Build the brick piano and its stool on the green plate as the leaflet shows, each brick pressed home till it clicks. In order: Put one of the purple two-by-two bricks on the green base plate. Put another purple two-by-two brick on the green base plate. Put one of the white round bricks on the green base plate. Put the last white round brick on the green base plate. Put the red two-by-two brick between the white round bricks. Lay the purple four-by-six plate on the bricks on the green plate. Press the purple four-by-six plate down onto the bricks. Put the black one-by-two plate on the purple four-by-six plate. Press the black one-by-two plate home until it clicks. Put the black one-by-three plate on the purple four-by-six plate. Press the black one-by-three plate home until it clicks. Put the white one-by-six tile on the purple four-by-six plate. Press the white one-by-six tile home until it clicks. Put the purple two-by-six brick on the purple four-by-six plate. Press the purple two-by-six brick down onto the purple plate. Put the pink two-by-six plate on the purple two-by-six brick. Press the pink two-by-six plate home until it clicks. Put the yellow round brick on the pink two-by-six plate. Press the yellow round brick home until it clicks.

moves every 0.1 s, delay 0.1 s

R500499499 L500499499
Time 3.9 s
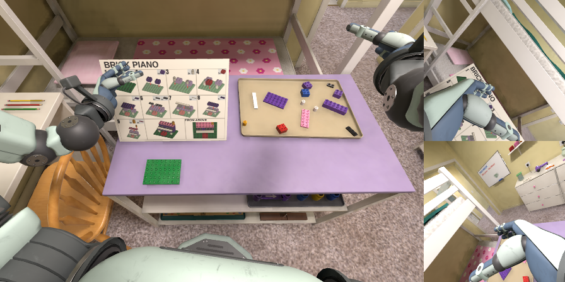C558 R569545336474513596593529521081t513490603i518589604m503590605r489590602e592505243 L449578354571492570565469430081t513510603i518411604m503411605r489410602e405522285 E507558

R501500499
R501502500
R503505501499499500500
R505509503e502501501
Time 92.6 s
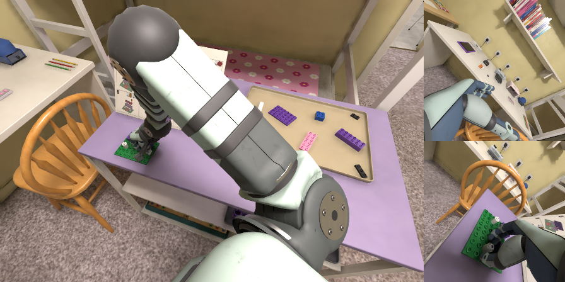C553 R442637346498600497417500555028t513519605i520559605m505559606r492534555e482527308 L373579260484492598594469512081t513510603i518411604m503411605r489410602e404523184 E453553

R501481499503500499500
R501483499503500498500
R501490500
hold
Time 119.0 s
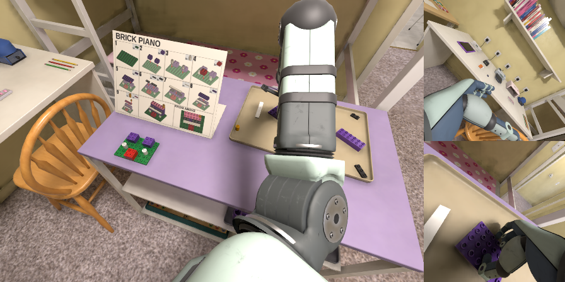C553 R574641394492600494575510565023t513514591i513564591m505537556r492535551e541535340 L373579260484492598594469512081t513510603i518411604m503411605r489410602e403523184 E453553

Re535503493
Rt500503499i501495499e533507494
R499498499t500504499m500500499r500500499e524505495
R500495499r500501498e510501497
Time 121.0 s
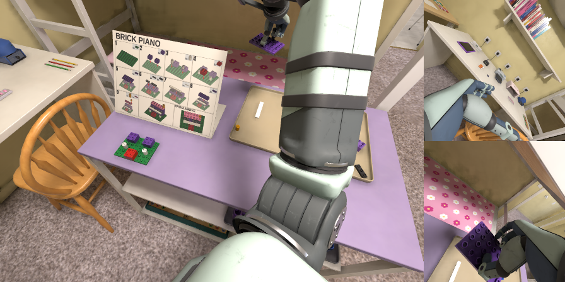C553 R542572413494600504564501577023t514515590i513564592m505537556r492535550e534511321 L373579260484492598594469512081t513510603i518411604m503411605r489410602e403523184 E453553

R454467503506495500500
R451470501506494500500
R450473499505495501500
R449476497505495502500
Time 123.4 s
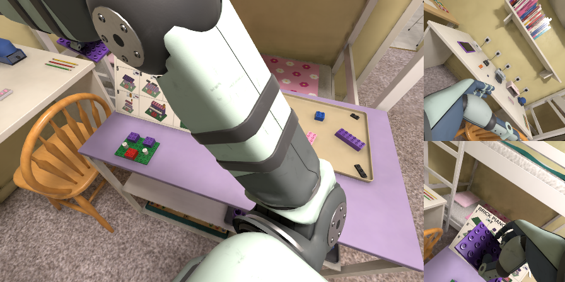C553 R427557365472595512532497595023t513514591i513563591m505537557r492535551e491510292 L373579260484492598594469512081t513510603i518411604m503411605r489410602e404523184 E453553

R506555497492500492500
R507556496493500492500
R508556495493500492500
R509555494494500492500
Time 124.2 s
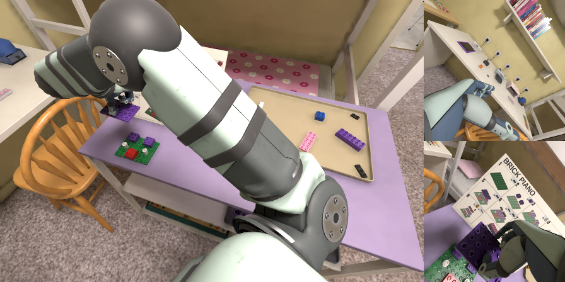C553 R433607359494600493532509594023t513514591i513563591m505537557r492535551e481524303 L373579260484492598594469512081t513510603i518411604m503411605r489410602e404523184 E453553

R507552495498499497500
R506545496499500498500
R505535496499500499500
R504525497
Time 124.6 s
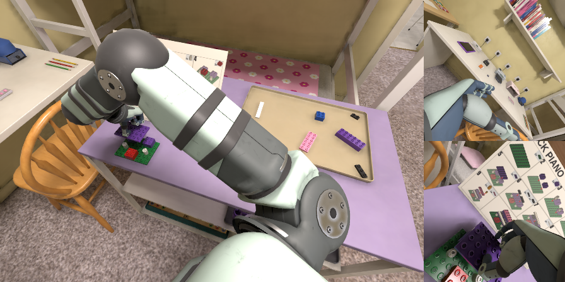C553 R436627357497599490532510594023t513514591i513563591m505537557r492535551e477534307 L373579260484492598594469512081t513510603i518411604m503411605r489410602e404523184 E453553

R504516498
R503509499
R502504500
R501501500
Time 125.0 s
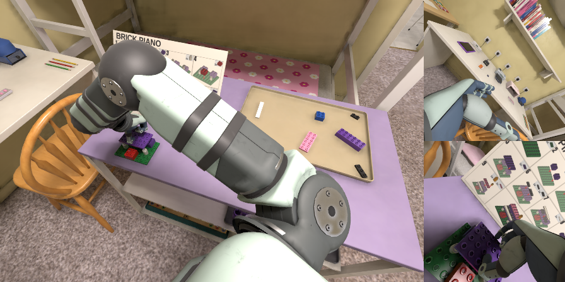C553 R436632356497599490532510594023t513514591i513563591m505537557r492535551e476536308 L373579260484492598594469512081t513510603i518411604m503411605r489410602e404523184 E453553

hold
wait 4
R502499501
hold
hold
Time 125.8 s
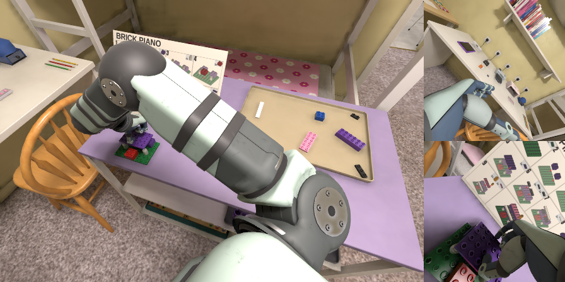C553 R436632357497599490532510594023t513514591i513563591m505537557r492535551e476536308 L373579260484492598594469512081t513510603i518411604m503411605r489410602e404523184 E453553

R502500500
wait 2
R501503500501499501500
R501505500
R501505500501499501500
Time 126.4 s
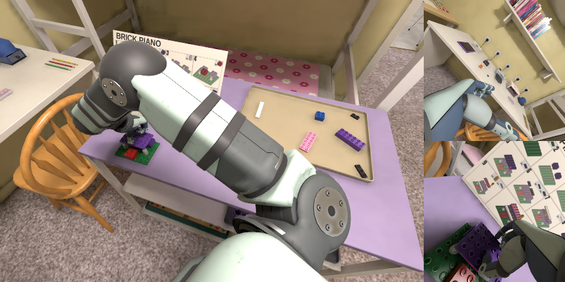C553 R436633357497600491531510595023t513514591i513563591m505537557r492535551e476537308 L373579260484492598594469512081t513510603i518411604m503411605r489410602e404523184 E453553

R501504500
hold
hold
hold
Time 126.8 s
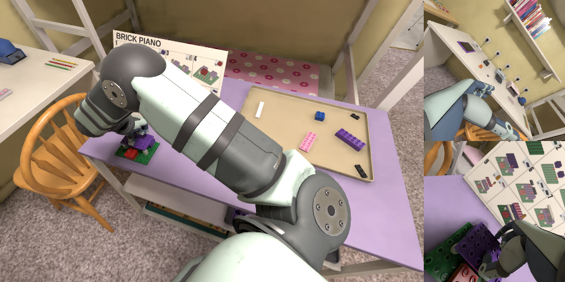C553 R436634357496600491531509595023t513514591i513563591m505537557r492535551e475537309 L373579260484492598594469512081t513510603i518411604m503411605r489410602e404523184 E453553

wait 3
R502501500
R501502500
R501503500
R501502500
R502502500
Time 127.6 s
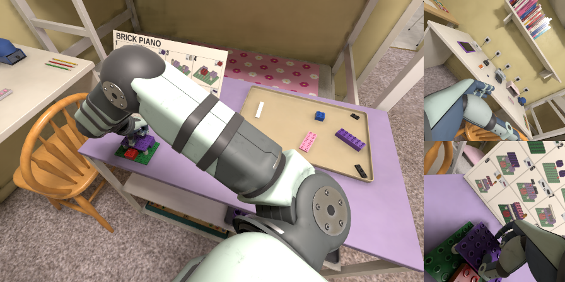C553 R436635357496600491531509595023t513514591i513563591m505537557r492535551e475538309 L373579260484492598594469512081t513510603i518411604m503411605r489410602e404523184 E453553

R501502500
R502502500
R501503500
Rt500503499i501496499
Rm500500499r500500499
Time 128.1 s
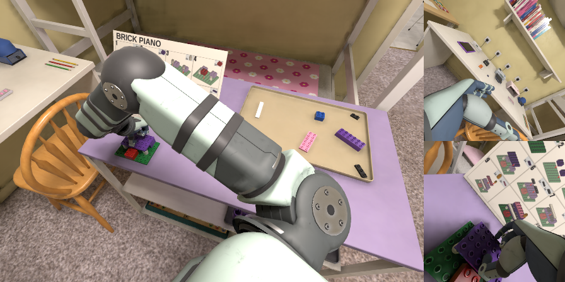C553 R436636357496600492531509595024t513514591i513563591m505537557r492535551e475539309 L373579260484492598594469512081t513510603i518411604m503411605r489410602e404523184 E453553

R502502499i501495499m500500498r500501498
R502500499t500504500
hold
hold
Rt500504499
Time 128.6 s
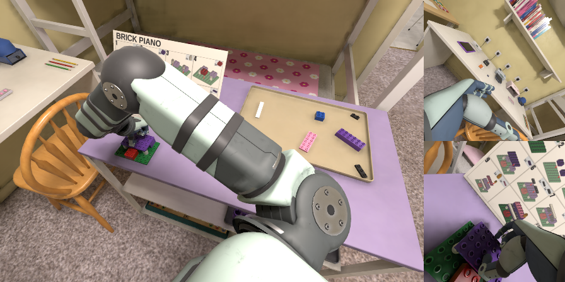C553 R436636357496600492531509595023t513514591i514563591m505537555r492536549e475538309 L373579260484492598594469512081t513510603i518411604m503411605r489410602e404523184 E453553

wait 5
R501500500t500502500i500498500
R501499500t499500500i500499500
Rt500499500i500501500
hold
R501496500t500498500i500502500
R501492500501500500500t499498500i500502500
R501489499505500498500i499503500m500500502r500499502
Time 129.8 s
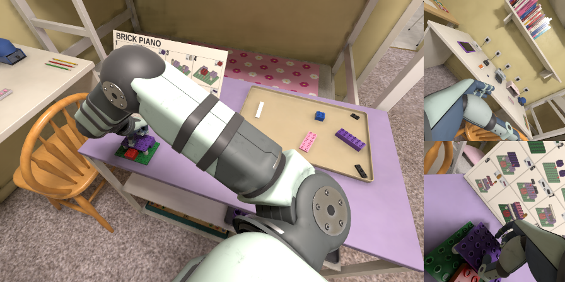C553 R436635357496600492531509595026t513513591i514565591m505537555r492536549e475538309 L373579260484492598594469512081t513510603i518411604m503411605r489410602e404523184 E453553

R501491499508500496500t500499500m500500504r500499504
R501495499507500497500m500500505r500499504
Rm500500504r500499504
R502499500m500500503
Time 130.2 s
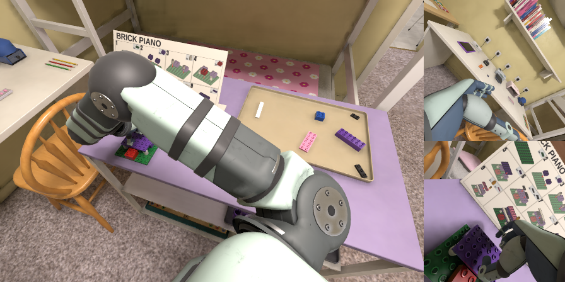C553 R436632357500600500531500595028t513511591i513567591m505537560r492534553e473538305 L373579260484492598594469512081t513510603i518411604m503411605r489410602e404523184 E453553

Rm500500502r500500502
Rt500503500i500498500
R507500497t501506500i501495500
R513501495
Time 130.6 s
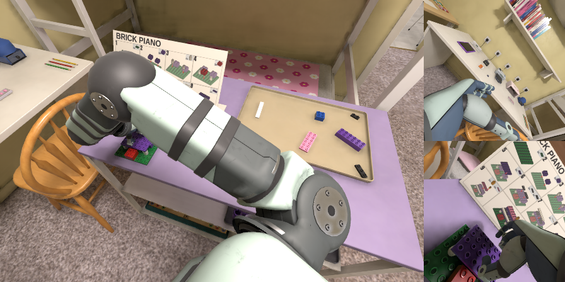C553 R437632356500600500531500595025t513514591i513565591m505537562r492534555e473537304 L373579260484492598594469512081t513510603i518411604m503411605r489410602e404523184 E453553

R516501494499500500500i501495500
R515501495i500495500
R509501497i500495500
R504500499t500501500i500495500
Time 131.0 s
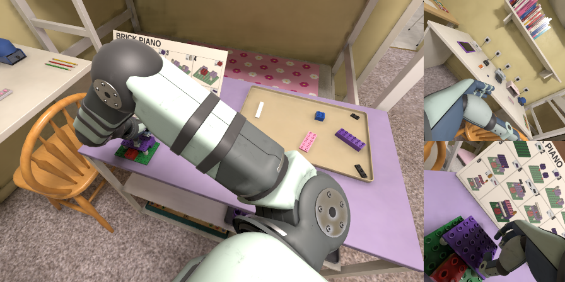C553 R442632354500600500531500595018t514518591i514559591m505537562r492534555e475534305 L373579260484492598594469512081t513510603i518411604m503411605r489410602e404523184 E453553

Rt500503500i500495500
Rt500504500i500495500
Rt501504500i501495500
Rt501504500i501495500
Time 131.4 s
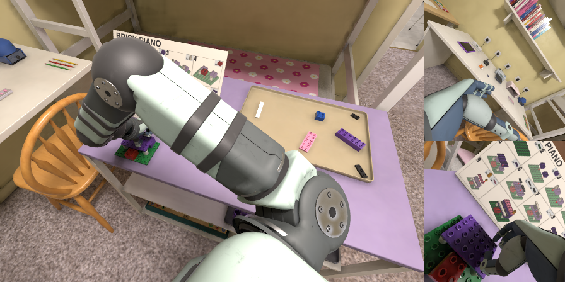C553 R442633354500600500531500595012t514520591i515554592m505537562r492534555e476534305 L373579260484492598594469512081t513510603i518411604m503411605r489410602e404523184 E453553

Rt501504500i501495500
Ri500495500
Rt500503499i500495500
Rt500504499i501495500
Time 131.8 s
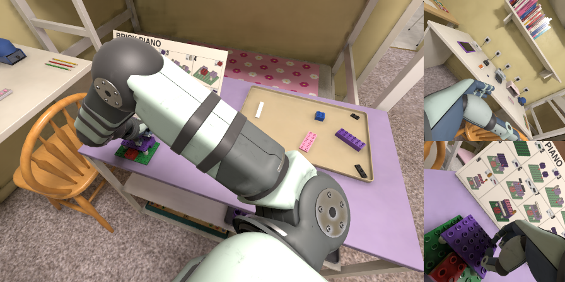C553 R442633354500600500531500595004t515525591i515547592m505537562r492534555e476534305 L373579260484492598594469512081t513510603i518411604m503411605r489410602e404523184 E453553

Ri501495500
Rt500503500
Rt500504500
Rt500504500
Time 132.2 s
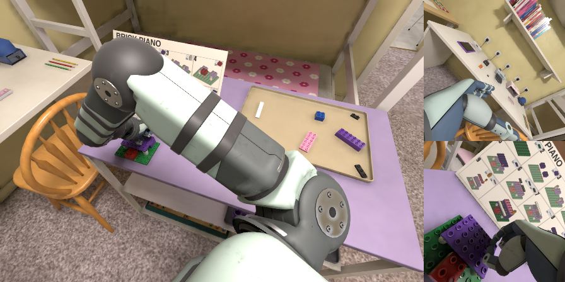C553 R442633354500600500531500595000t515529590i516543592m505537562r492534555e476534305 L373579260484492598594469512081t513510603i518411604m503411605r489410602e404523184 E453553

Rt500505500
Rt500504500
Rt500504500
Rt500500499i500499499
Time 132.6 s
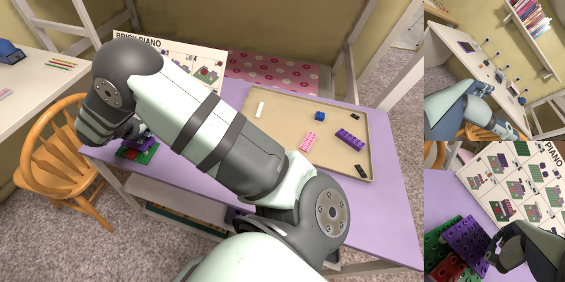C553 R442633354500600500531500595000t515533591i516543592m505537562r492534555e476534305 L373579260484492598594469512081t513510603i518411604m503411605r489410602e404523184 E453553

Rt500502499i500496498m500500499r500500499
R501502499m500500498r500500498
R501505499500501501500t500502499m500500497
R501509500m500500497r500500498
R501511500r500500498
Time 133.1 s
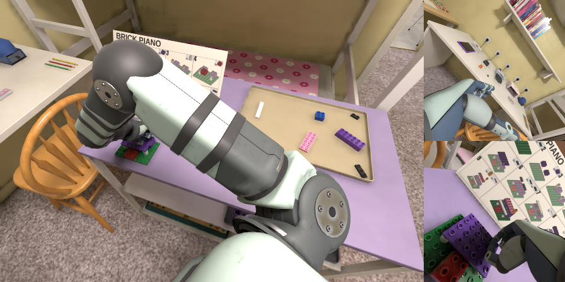C553 R442635354500600500532500595000t514533590i516541591m505537559r492534553e475535306 L373579260484492598594469512081t513510603i518411604m503411605r489410602e404523184 E453553

R501511500m500500498
R501514499t501505498i501497498
Rt501507498i501495498m500500498r500501498
Rm500500497r500500498
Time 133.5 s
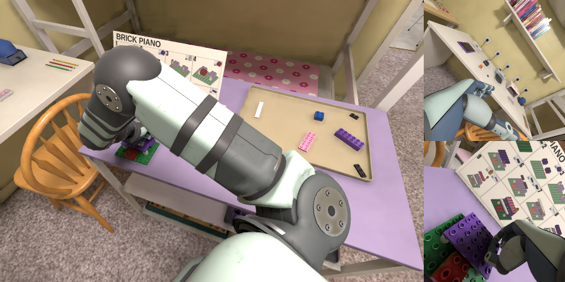C553 R442636355499600501532500595000t514533589i517541589m505537557r492534551e474537307 L373579260484492598594469512081t513510603i518411604m503411605r489410602e403524185 E453553

R501507499r500500498
R501502499m500500498r500500498
R501495499i500495498m500501498
R500488500r500501498
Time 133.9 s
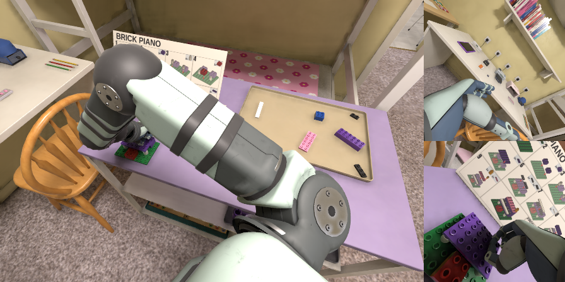C553 R442635354499600500532500595000t514533590i517541590m505537554r492535549e474536306 L373580260484492598594469512081t513510603i518411604m503411605r489410602e403523185 E453553

R492488503t501506497
R482493505t501506497m500500499
R475499508r499501499
R475501509
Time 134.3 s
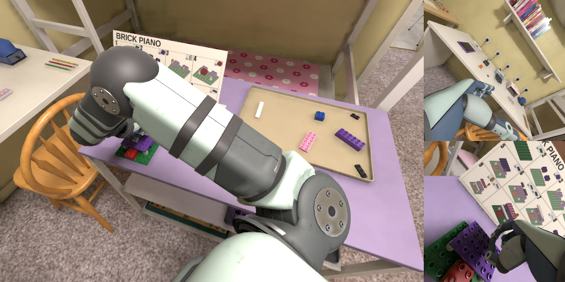C553 R435632356500600499532501595000t514534590i519541591m505538553r492536547e472539304 L373579260484492598594469512081t513510603i518411604m503411605r489410602e404523184 E453553

R484503506
R495505503
R501509501t501502499i498499499
R502512500t500501499m500500501r501499501
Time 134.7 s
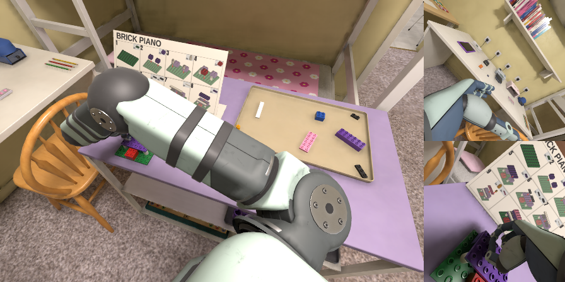C553 R431635358500600499532501595000t514534590i518541591m505538553r491536547e470544304 L373579260484492598594469512081t513510603i518411604m503411605r489410602e404523184 E453553

R502512500i499499499m500500503r501499502
R502514499t501504499i500497499r500499503
R502514499t502506498i501495498r500500501
R502511499t502507498m500500499
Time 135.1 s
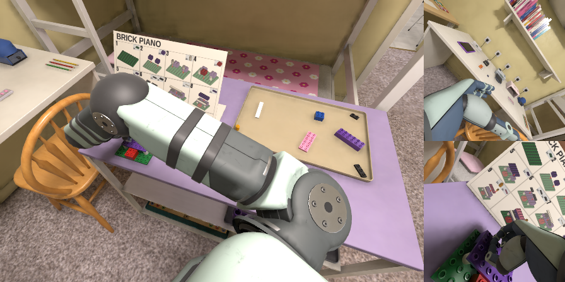C553 R430636359499600501532500595000t514533589i517541589m505537555r491535549e469546305 L373579260484492598594469512081t513510603i518411604m503411605r489410602e403523185 E453553

R503507499m500500498r500501498
R503501498
R503494498
R503486499m500500499
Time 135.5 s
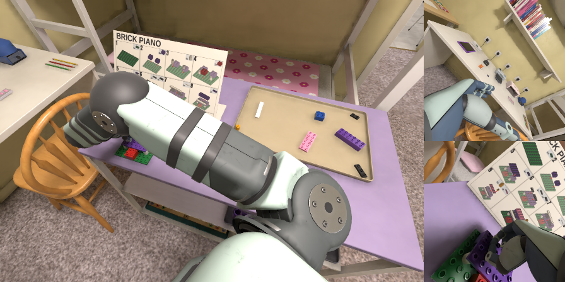C553 R431636358499600500532500595000t514533589i516542590m506538554r491536547e470545304 L373580260484492598594469512081t513510603i518411604m503411605r489410602e404523184 E453553

R502486499
hold
hold
R501499501
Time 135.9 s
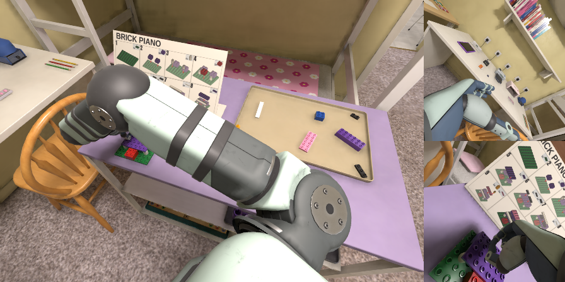C553 R431632358500600500532501595000t514534590i516542591m506538553r491536547e471542304 L373579260484492598594469512081t513510603i518411604m503411605r489410602e404523184 E453553

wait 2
Rt501502499i500498499m500501499r500500499
Rm500500501r500500501
Rt501501499i500499499m500499503r500499502
Rr500499503
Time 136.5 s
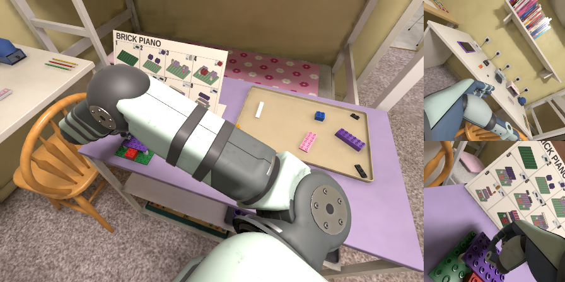C553 R431632358500600500532501595000t514533590i516542591m506538552r491536547e471542304 L373579260484492598594469512081t513510603i518411604m503411605r489410602e404523184 E453553

Rm500500503
Rm500500502
R501496499r500500501
R501492499
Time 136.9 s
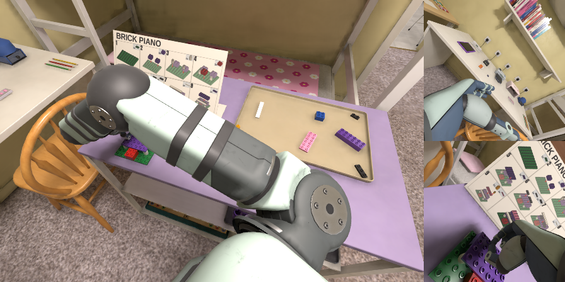C553 R431631358500600500532501595000t514533590i516542591m506537556r491535550e471541303 L373579260484492598594469512081t513510603i518411604m503411605r489410602e404523184 E453553

R502493500
R502497500
hold
hold
Rt502501500i500501501m500500501
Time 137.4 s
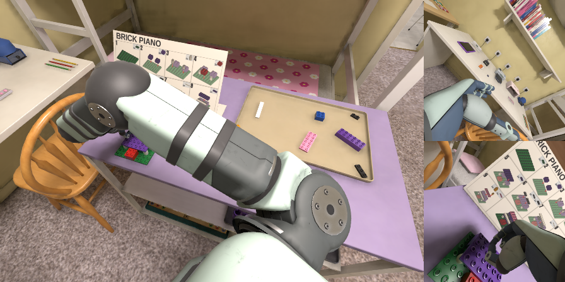C553 R431630358500600500532501595000t514533590i516542591m506537557r491535550e471540303 L373579260484492598594469512081t513510603i518411604m503411605r489410602e404523184 E453553

Rt517509501i498515509m499499511r500498504
Rt531521496i499547510m498517540r500500524
Rt535533486i504568495m496559546r497528548
Rt523539477i506557486m498588519r494574537
Rt503537474i507534480m500573494r493587506
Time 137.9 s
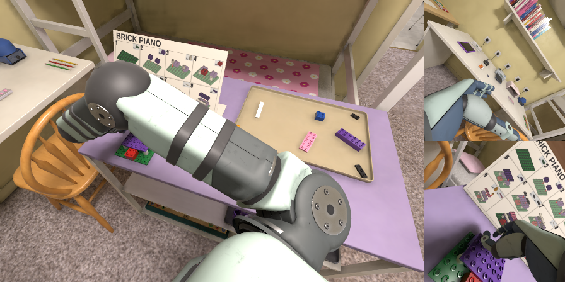C553 R431630358500600500532501595015t549556585i516598598m503568605r490543589e471540303 L373579260484492598594469512081t513510603i518411604m503411605r489410602e404523184 E453553

Rt495524482i505513488r497562483
Rt492513490i502502498m501511492r500518490
Rt497499501i496486512m500489507r501497502
Rt496484509i492458522m500450514r502464516
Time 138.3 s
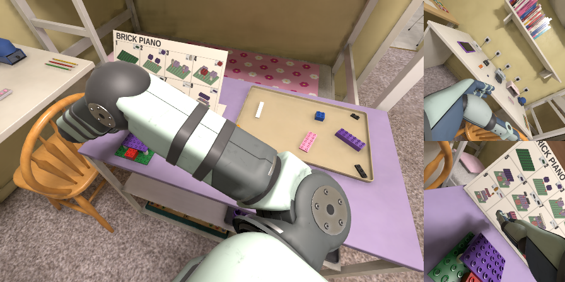C553 R431630358500600500532501595023t549585563i522617586m503624591r485618585e471540303 L373579260484492598594469512081t513510603i518411604m503411605r489410602e404523184 E453553

Rt489470511i493435519m501420491r504429500
Rt478462504i497442508m502430463r505426470
Rt477466497i501461499m500462459r505453456
Rt483477496i500486497m500489479r502485470
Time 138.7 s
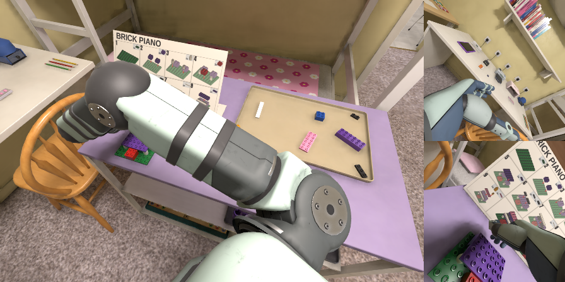C553 R431630358500600500532501595000t537561573i514556608m505548588r489548589e471540303 L373579260484492598594469512081t513510603i518411604m503411605r489410602e404523184 E453553

Rt491489497i500492498m501498492
Rt495496500i500497499r500500495
R502495500t497498498
R502485500t499499499i500499500
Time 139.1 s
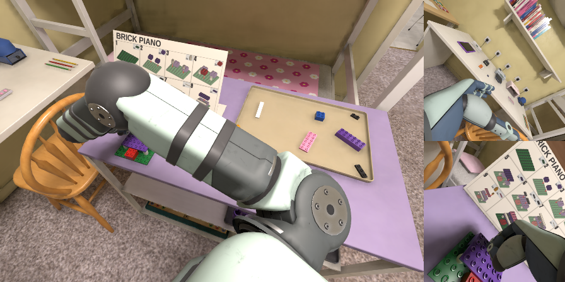C553 R431630358500600500532501595000t519538569i515541605m505536563r491534557e471540303 L373579260484492598594469512081t513510603i518411604m503411605r489410602e404523184 E453553

R502472500501501501500t499499499
R503459499502502502500
R505451499503502503500
R507446499503503503500
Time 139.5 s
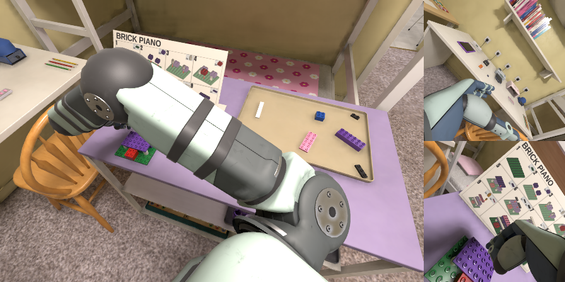C553 R431617358498600502533499594000t518537568i514540605m505536562r492534555e475530300 L373579260484492598594469512081t513510603i518411604m503411605r489410602e404523184 E453553

R513448501503503502500
R525455503503503501500
R538466505504504501500
R548482506504504500500
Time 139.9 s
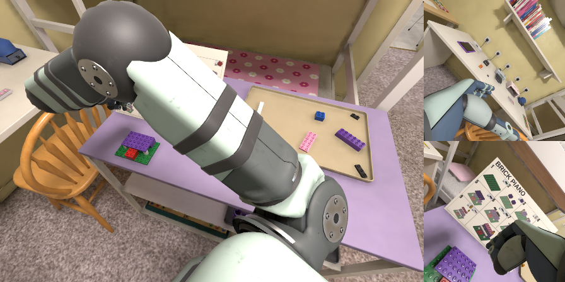C553 R436598359495600506537496593000t518537568i514540605m505536562r492534555e482520297 L373579260484492598594469512081t513510603i518411604m503411605r489410602e404523184 E453553

R554494507503504500500
R556500508503505499500
R557501508503505499500
R556500507503505498500
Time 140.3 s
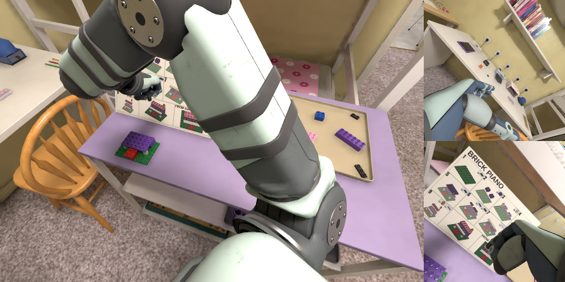C553 R460594362496599512543490590000t518537568i514540605m505536562r492534555e497508299 L373579260485492598594469512081t513510603i518411604m503411605r489410602e404523184 E453553

R557500506503506497500
R557500506504506497500
R556500505504506497500
R555500503503506497500
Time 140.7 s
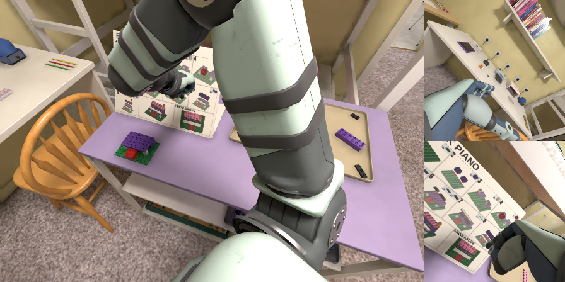C553 R481594365500599517549485586000t518537568i514540605m505536562r492534555e506505300 L373579260485492598594469512081t513510603i518411604m503411605r489410602e404523184 E453553

R556501502502506496500
R557501501502506495500
R556501499502506495500
R556500498502506495500
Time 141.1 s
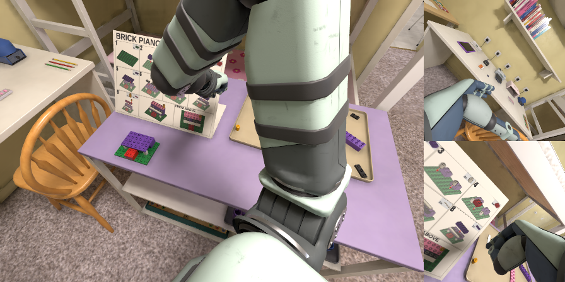C553 R507594366508597521556478580000t518537568i514540605m505536562r492534555e517501301 L373579260485492598594469512081t513510603i518411604m503411605r489410602e404523184 E453553

R556500496501506495500
R556500494499506495500
R556501492498506495500
R555501490497506495500
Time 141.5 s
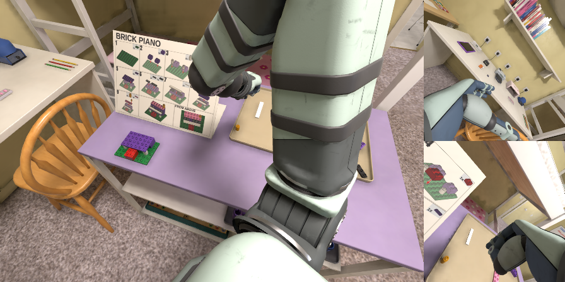C553 R531594365517597520561474575000t518537568i514540605m505536562r492534555e527500302 L373579260485492598594469512081t513510603i518411604m503411605r489410602e403523184 E453553

R554500488497506496500e515497494
R554500486497506497500e500495487
R554500484496506497500e491495485
R553500483495506498500e492497488
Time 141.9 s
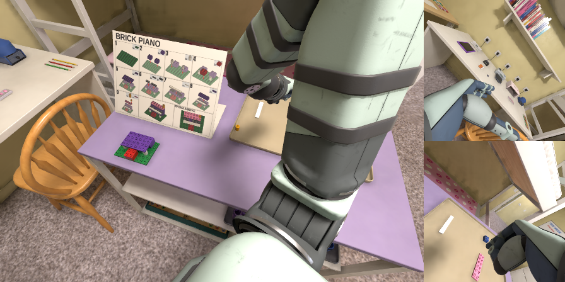C553 R551594360523596515565474571000t518537568i514540605m505536562r492534555e530499299 L373579260485492598594469512081t513510603i518411604m503411605r489410602e403524184 E453553

R553500482495506499500e497498492
R553500480496505499500e501498496
R553501478498505499500e504500500
R552501477500505499500e505501503
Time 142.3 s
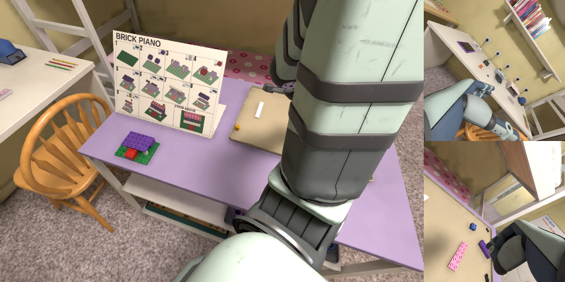C553 R573594353526596507570477567000t518537568i514540605m505536562r492534555e530497295 L373580260484492598594469512081t513510603i518411604m503411605r489410602e403523184 E453553

R551501476501505498500e508502506
R551500475501505498500e511502509
R551500475502505498500e515503511
R551500474502505498500e519505512
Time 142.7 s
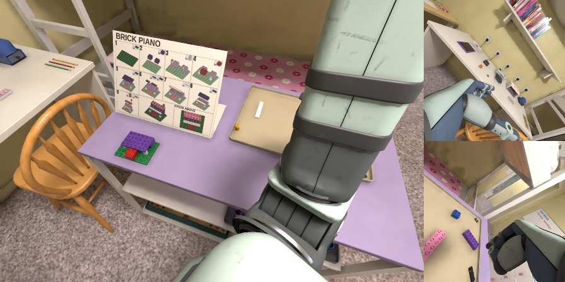C553 R597594342528596505575474561000t518537568i514540605m505536562r492534555e535498298 L373580260485492598594469512081t513510603i518411604m503411605r489410602e403523184 E453553

R551503473502504498500e524507514
R550506474502504498500e529511517
R544516477502504498500e532518527
R532532483501504498500e534530542
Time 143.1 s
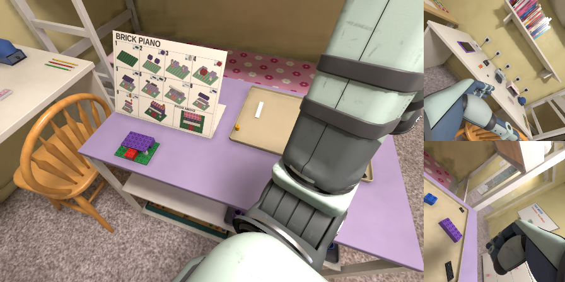C553 R615595333531595507577471557000t518537568i514540605m505536562r492534555e544501303 L373580260485492598594469512081t513510603i518411604m503411605r489410602e403523184 E453553

R520546489501503498500e531542553
R510553495502503498500e525554556
R505553496502503498500e518558551
R502547497e512553539
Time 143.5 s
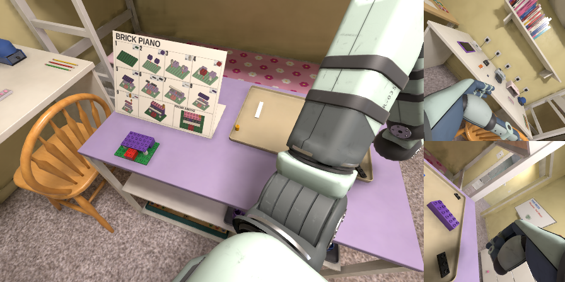C553 R625615328534594507579467552000t518537568i514540605m505536562r492534555e557523328 L373579260484492598594469512081t513510603i518411604m503411605r489410602e403523184 E453553

R501539497501502499500e510542525
R501529498e509528513
R500518499
R500510499
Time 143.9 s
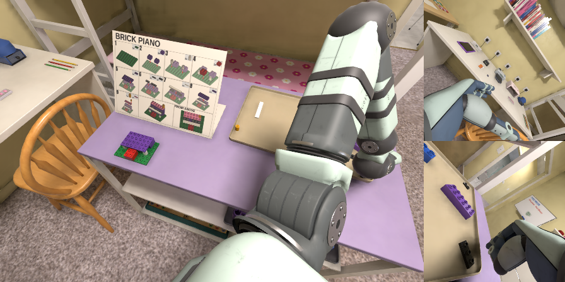C553 R626630327535593507580466550000t518537568i514540605m505536562r492534555e562537334 L373579260484492598594469512081t513510603i518411604m503411605r489410602e403523184 E453553

R500505499
hold
R500500499
hold
